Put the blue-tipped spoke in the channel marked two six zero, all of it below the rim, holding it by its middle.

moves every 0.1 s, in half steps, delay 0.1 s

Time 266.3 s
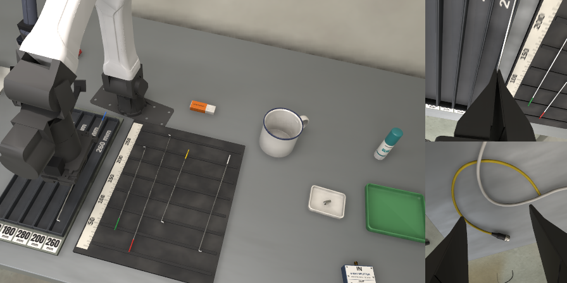C554 R292655382502600501593499462075 L445666353503600503598497478001

L495538503
hold
L498512501
L498508501500502500500
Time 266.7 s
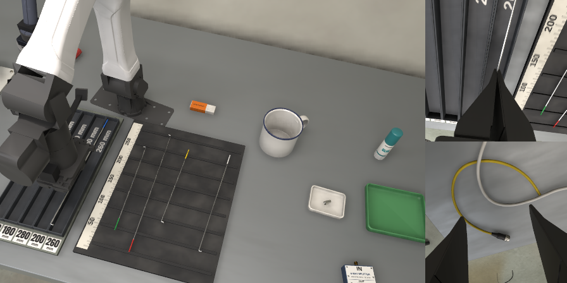C554 R292655382502600501593499462075 L444671354504600504597497474001

hold
hold
L505514504503500496500
L514526510503496494500
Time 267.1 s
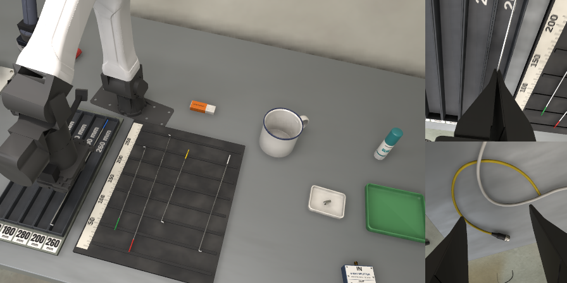C554 R292655382502600501593499462075 L443672354503600504597498474001

L515534512503494494500
L512538510
L509536504
L505528502
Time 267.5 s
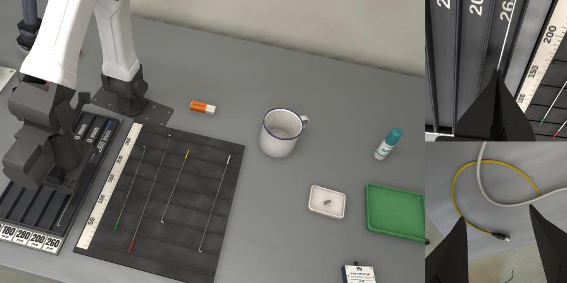C554 R292655382502600501593499462075 L445676355506600505597496476001

L504520500
hold
L505510502503498496500
hold
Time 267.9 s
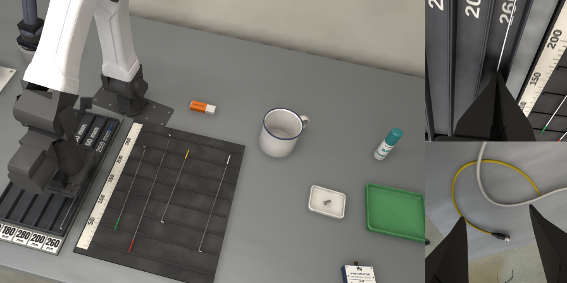C554 R292655382502600501593499462075 L445679355506600505597496476001

L505508502503498496510
L505508502501498497508
hold
hold
L505508502503498496500
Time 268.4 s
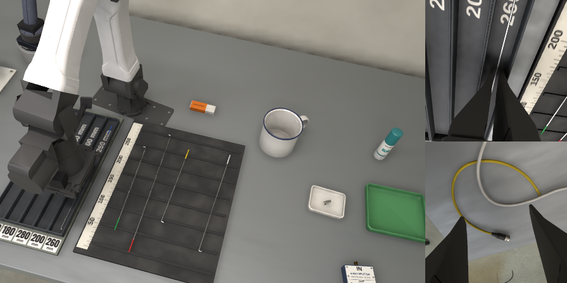C554 R292655382502600501593499462075 L445679355505600505597496476007

L505494502
L507474501
L504438495
L501398488
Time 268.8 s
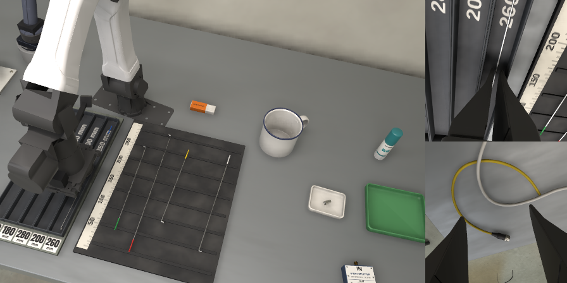C554 R292655382502600501593499462075 L446678356506600507597496476007

L500376487
L502380495
L504412503
L506452503
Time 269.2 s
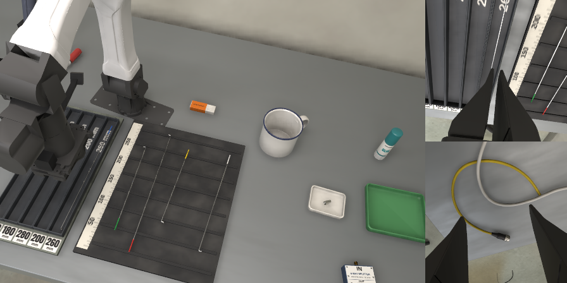C554 R292655382502600501593499462075 L445658355506600507597496476007

L505480502
hold
hold
hold
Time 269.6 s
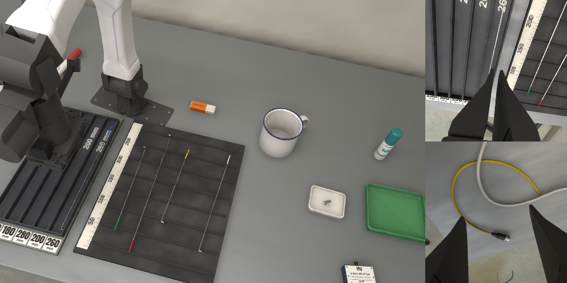C554 R292655382502600501593499462075 L445654356506599508597496476007

hold
hold
hold
hold
